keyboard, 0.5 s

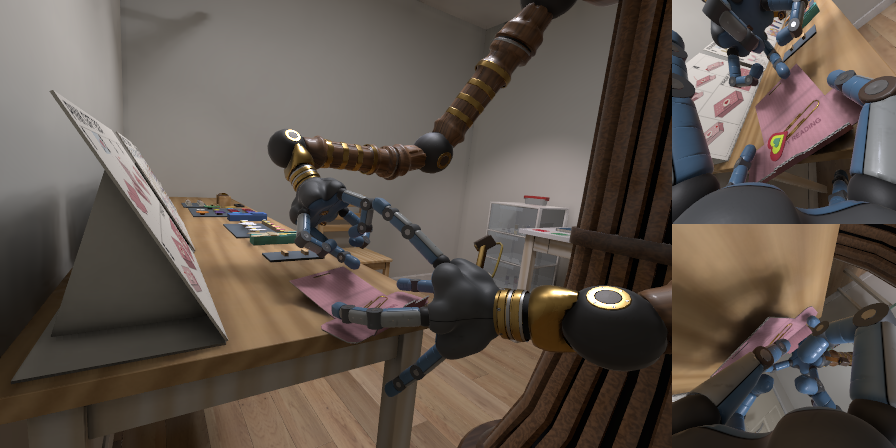R 42 154 580, 53 71 -46, 54 -71 -46, 15, tips 0 0 179, 35 0 132, 0 35 132, -34 0 132. L 79 187 491, -74 19 65, 66 1 75, 154, tips 0 89 179, 144 0 159, 0 -84 180, -144 0 159. Camera 211, 1 15 99, 100 -7 0

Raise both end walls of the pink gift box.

R> d40 f15 s33 L> a2 f16 w1 z2 thumb 0 -2 0 index 1 0 -1 middle 0 -5 0 ring -1 -1 -1
